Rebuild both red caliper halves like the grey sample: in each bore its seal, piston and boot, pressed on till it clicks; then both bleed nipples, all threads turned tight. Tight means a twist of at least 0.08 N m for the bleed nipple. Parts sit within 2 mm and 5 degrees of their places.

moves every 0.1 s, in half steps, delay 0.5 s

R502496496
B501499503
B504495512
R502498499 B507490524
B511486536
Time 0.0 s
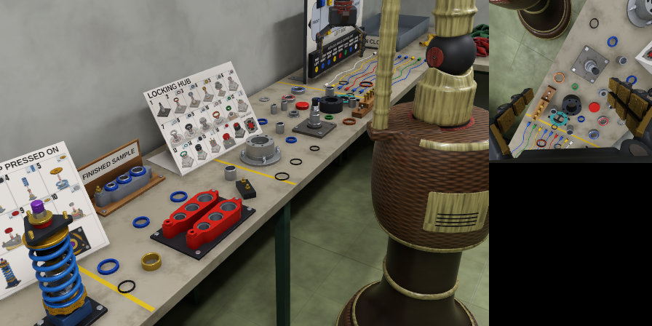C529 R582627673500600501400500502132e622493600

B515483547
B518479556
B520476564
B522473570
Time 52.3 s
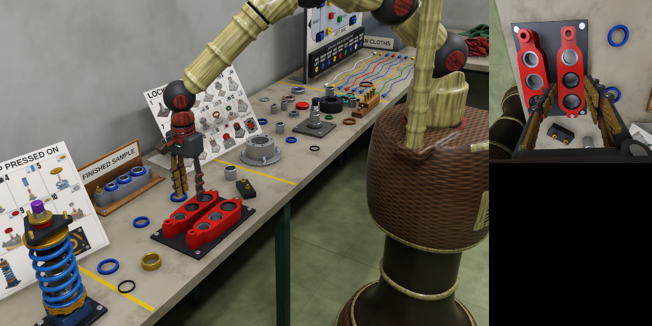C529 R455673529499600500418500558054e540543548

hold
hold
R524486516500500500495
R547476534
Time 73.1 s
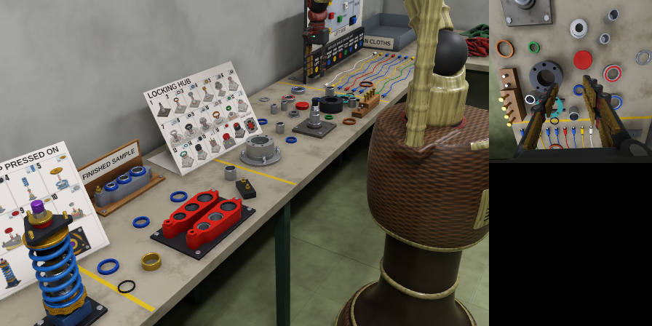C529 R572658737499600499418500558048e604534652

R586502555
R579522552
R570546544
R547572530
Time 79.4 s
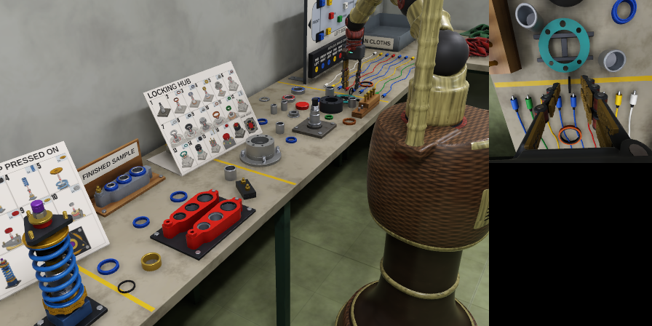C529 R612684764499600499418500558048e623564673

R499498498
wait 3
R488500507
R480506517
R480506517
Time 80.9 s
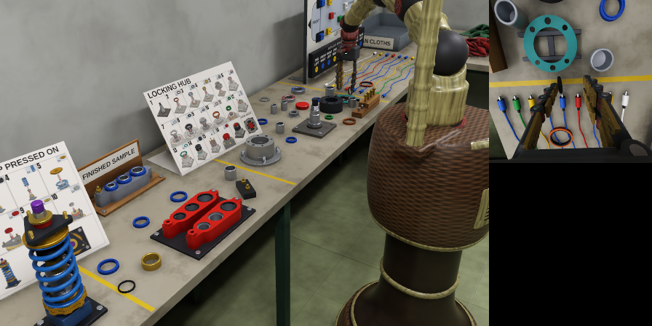C529 R607686769499600499418500558049e621571675

hold
hold
R500494496
R500498496
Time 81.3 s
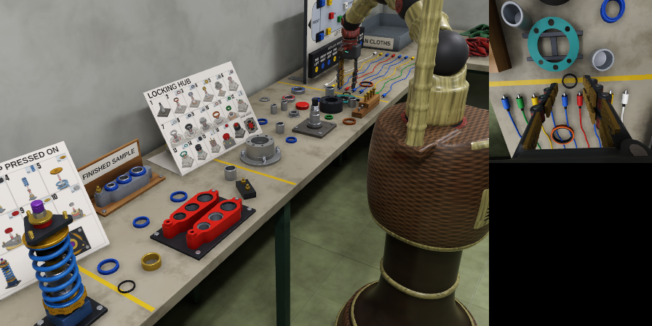C529 R609685768499600499418500558049e621568674

R500524496
R501548494
R501544494
R501518497
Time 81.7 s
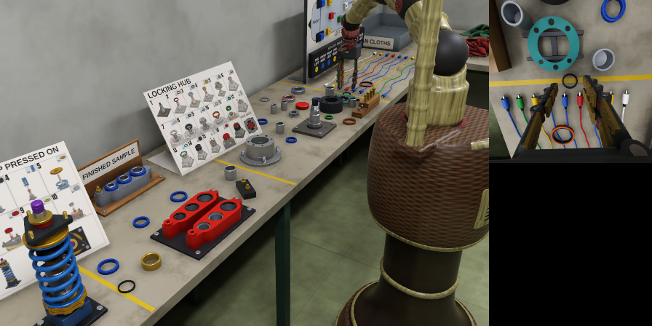C529 R609685768499600499418500558049e621568674

R501500497
hold
R501502497500500500490
R501502497500500500490
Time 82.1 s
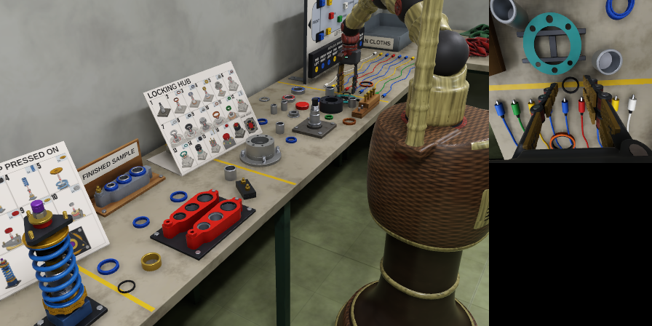C529 R609693768499600499418500558049e621574675

R501502497500500500490
hold
hold
R501502494500502500469
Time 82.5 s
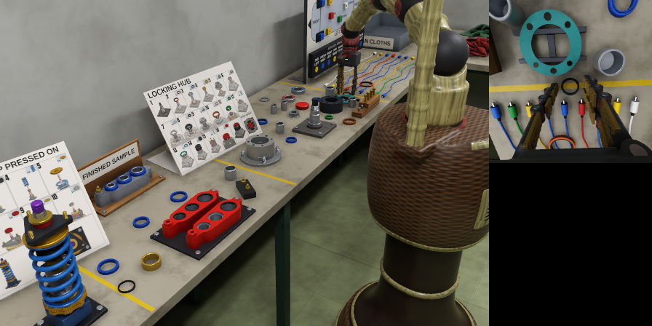C529 R609693768499600500418499558049e621574675

hold
hold
hold
hold
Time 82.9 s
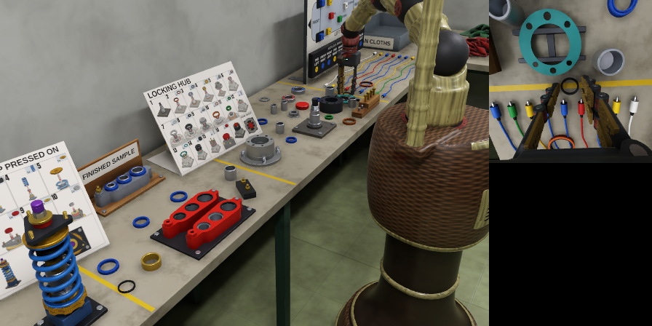C529 R609693768499600500418499558039e621574675

hold
hold
hold
hold
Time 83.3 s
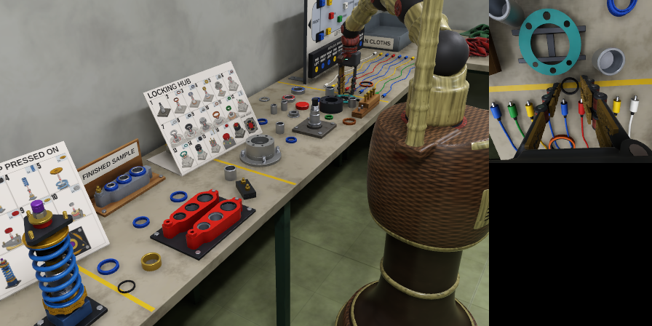C529 R609693768499600500419499558037e621574675

R500498496
R500488496
R500474496
R501450497
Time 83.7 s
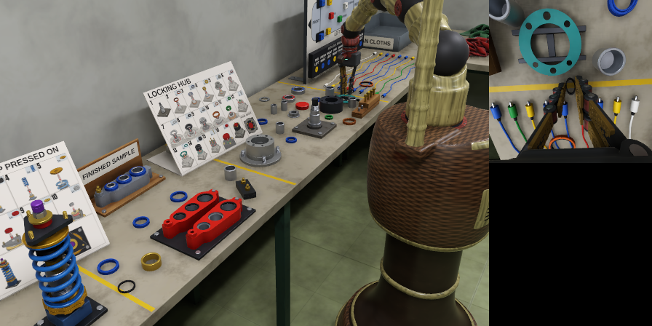C529 R609693768499600500419499558016e621574675

R501438494
R501456494
R500484496
hold
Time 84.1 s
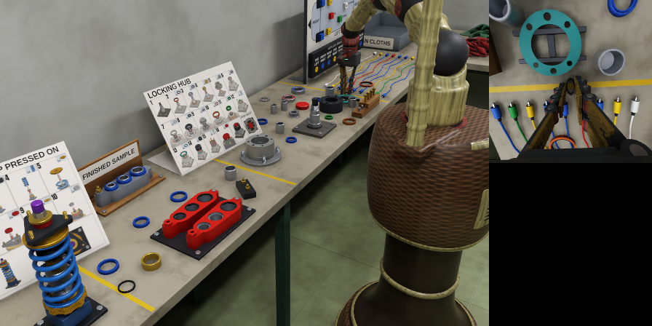C529 R609691768499600500419499558015e621572675

hold
hold
hold
R500492496
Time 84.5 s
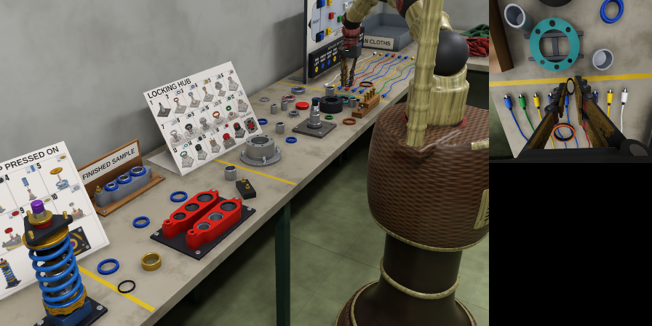C529 R609683767499600500419499558015e621567674

R501492497
R501494497
hold
hold
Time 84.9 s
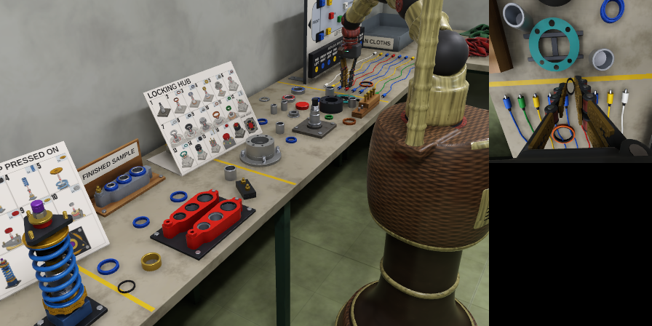C529 R609684768499600500419499558015e621567674

hold
R500466496
R500434496
R493404493
R485400483
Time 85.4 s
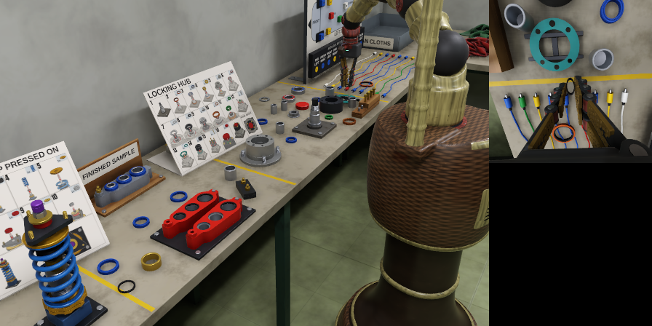C529 R609683768499600500419499558015e621567674

R463410467
R441434447
R424464434
R417484431
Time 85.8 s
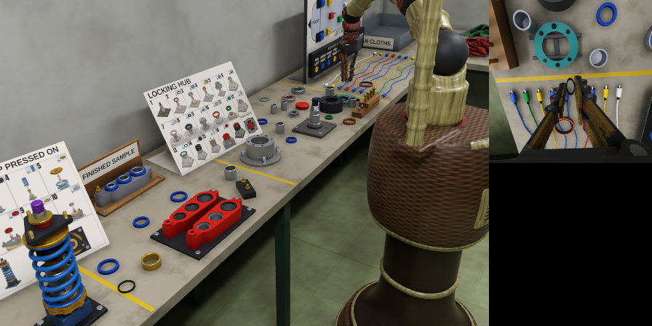C529 R608672767499600500419499558015e621558671

R418496428
R418496428
R418496428
R418494428
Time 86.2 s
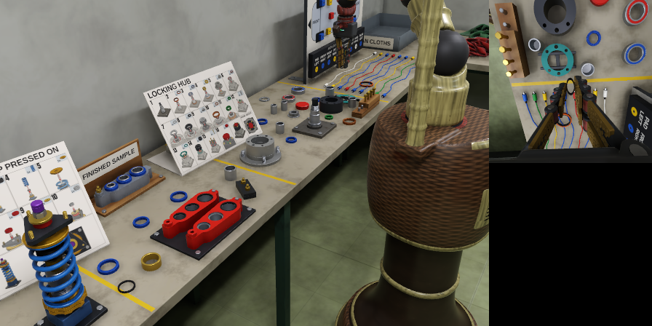C529 R597658757499600501419499558015e616544663

R417496427
R419496426
R422496423
R426496419
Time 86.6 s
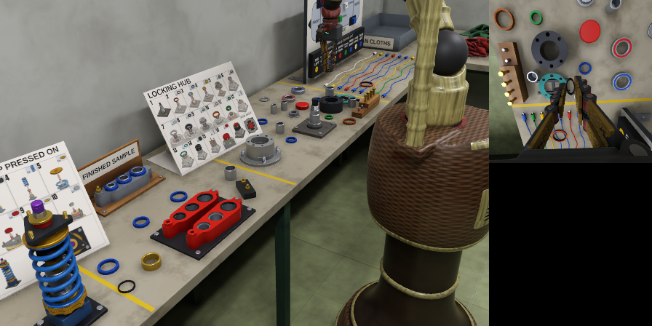C529 R579658743499600500419499558015e607536655

R431494415
R436496412
R440496410
R444496405
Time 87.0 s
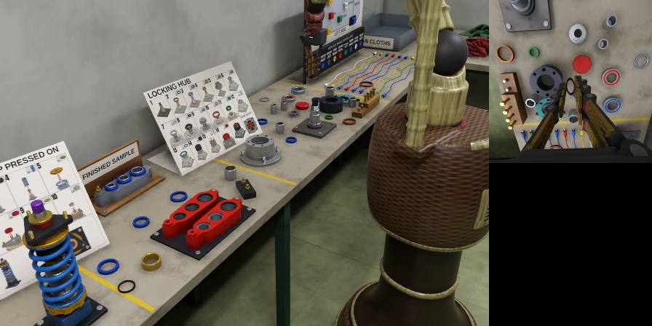C529 R561658727499600500419499558015e598530646

R450498404
R456496402
R461496399
R461496399
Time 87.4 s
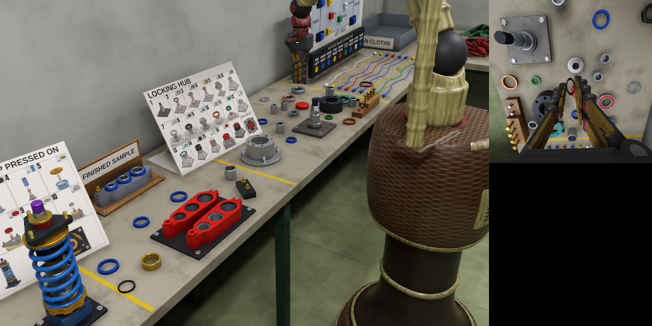C529 R546657708499600500419499558015e592524636

R463496398
R464498400
R464498400
R464496400
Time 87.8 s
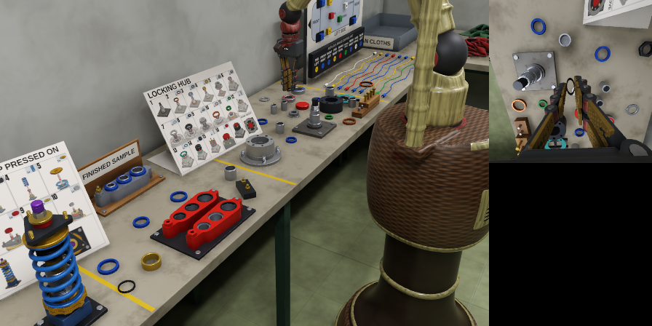C529 R535657687499600500419499558015e587519625

R466496399
R466496399
R464496400
R464498400
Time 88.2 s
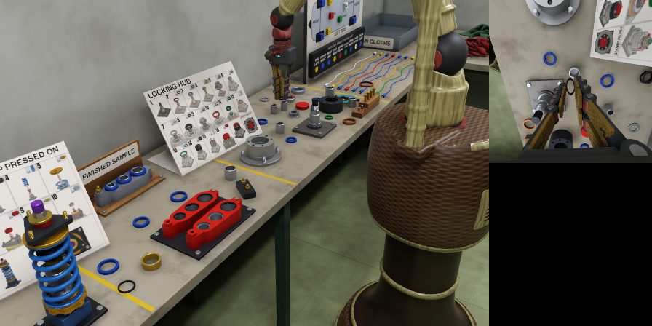C529 R526657665499600501419499558015e584515614

R464496400
R466496399
R464496400
R464498400
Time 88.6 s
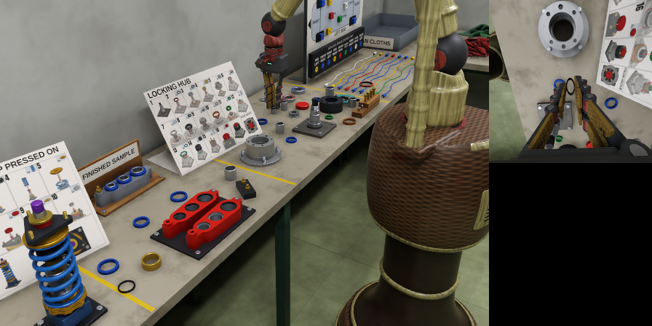C529 R518657642499600500419499558015e580512603

R464498400
R464496400
R462496401
R462496401
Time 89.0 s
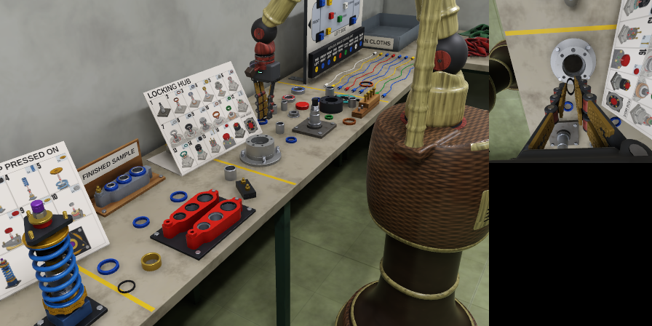C529 R509657620499600500419499558015e577511592

R464496400
R464496400
R461496399
R461496399500500500500
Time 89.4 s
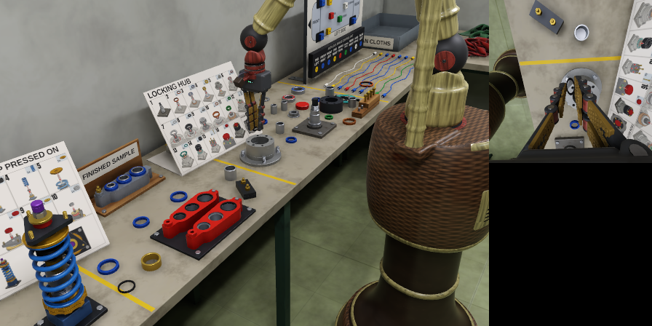C529 R501657598499600500419499558015e573512582

R461496399
R464496400
R464498400
R464498400
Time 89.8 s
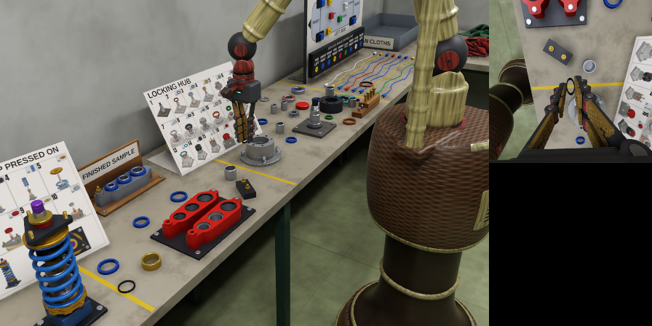C529 R493657576499600500419499558015e568514572

R464496400
R462494401
R464496400
R464498400
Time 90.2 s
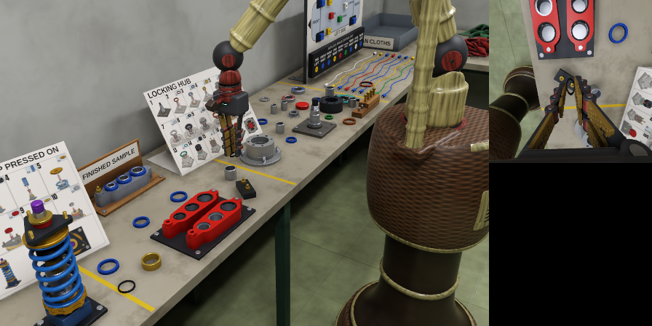C529 R484658554499600501419499558015e563518561

R464502400
R466508403
R470534417
R476562435
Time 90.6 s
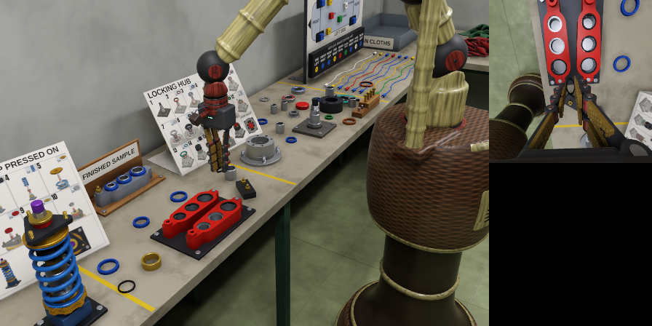C529 R475657531499600501419499558015e557523550

R489572462
R496566486
R502542499
R504520502
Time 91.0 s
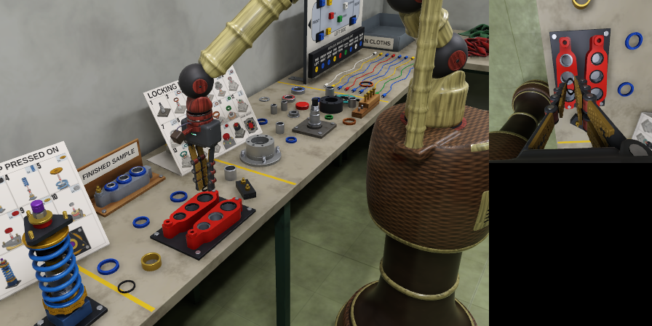C529 R467661511499600501419499558015e551533539

hold
hold
hold
hold
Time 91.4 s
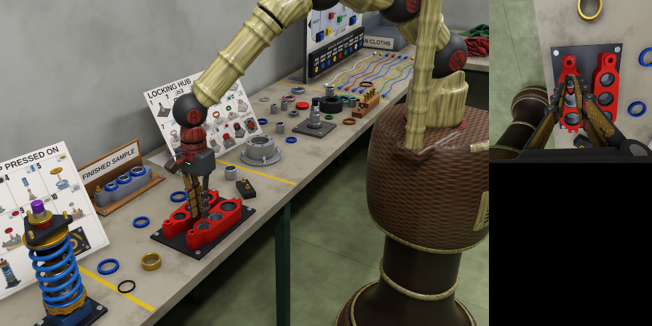C529 R465676505500600500419500558015e546543535

hold
R505498504
R508500505
hold
R503496501
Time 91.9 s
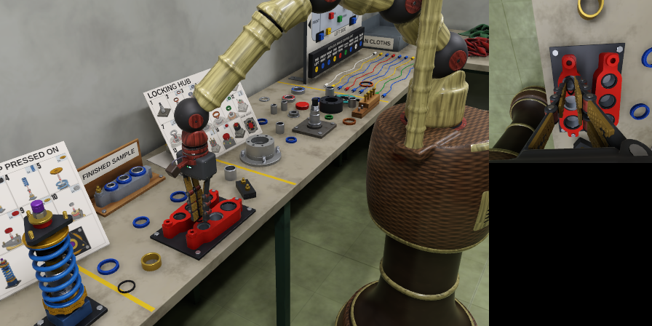C529 R465676505499600500419499558015e545543535

hold
hold
R503506501
R503516501
R503520501
